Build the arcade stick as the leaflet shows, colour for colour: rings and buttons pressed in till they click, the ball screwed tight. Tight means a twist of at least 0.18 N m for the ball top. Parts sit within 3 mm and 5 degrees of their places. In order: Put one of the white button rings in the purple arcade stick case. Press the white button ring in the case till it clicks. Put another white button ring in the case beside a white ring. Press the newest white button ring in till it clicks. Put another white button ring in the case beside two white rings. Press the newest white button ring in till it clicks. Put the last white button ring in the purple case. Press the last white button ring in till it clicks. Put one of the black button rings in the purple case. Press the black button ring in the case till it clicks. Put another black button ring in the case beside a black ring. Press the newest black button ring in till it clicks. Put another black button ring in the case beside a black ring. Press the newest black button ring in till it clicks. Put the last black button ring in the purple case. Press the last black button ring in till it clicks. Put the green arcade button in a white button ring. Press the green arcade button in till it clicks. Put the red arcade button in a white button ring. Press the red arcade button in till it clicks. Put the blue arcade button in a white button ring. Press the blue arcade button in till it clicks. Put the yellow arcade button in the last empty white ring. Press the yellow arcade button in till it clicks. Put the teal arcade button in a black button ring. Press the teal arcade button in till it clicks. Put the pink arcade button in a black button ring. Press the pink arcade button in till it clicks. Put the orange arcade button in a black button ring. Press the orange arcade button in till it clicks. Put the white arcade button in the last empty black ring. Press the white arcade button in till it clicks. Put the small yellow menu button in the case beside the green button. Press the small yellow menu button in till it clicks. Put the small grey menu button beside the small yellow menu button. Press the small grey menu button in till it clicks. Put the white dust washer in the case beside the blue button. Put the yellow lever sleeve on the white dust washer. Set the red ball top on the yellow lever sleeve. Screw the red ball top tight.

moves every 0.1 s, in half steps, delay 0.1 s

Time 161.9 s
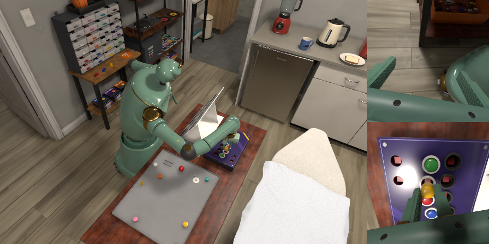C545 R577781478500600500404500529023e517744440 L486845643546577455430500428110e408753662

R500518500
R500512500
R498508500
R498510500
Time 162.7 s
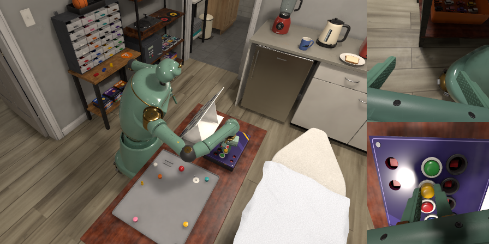C545 R577787478500600500404500529023e517747440 L486845643546577455430500428110e408753662

R498500500
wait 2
R498498500500500500515
R500498500500500500506
hold
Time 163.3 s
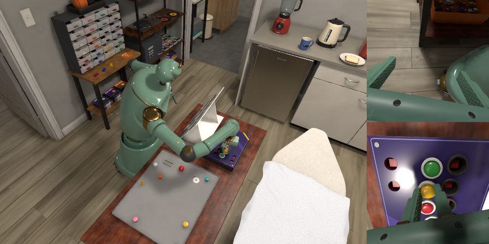C545 R577787478500600500404500529030e517747440 L486845643546577455430500428110e408753662

hold
R498498500
R498490500
R498482500
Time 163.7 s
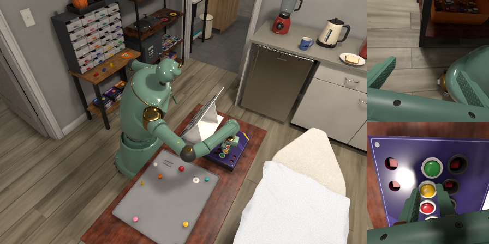C545 R577787478500600500404500529029e517747440 L486845643546577455430500428110e408753662

R500484500
R500492500
hold
hold
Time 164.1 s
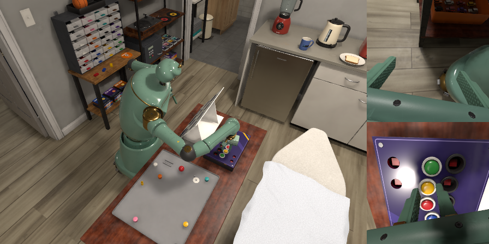C545 R577785478500600500404500529029e517746440 L486845643546577455430500428110e408753662

R498498500500500500471
hold
hold
hold
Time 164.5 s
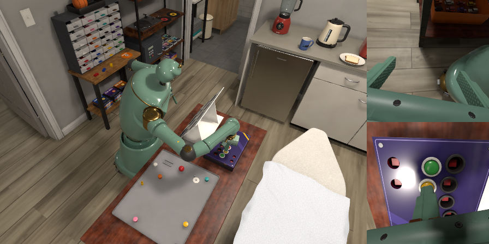C545 R577785478500600500404500529000e517745440 L486845643546577455430500428110e408753662

R500504500
R500510500
R500514502
R498512502
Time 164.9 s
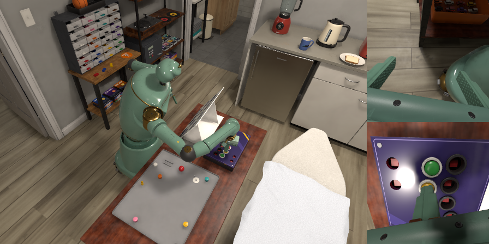C545 R577786478500600500404500529000e517746440 L486845643546577455430500428110e408753662

R498510500
R498510500
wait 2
R496496497500498500500
R493482491
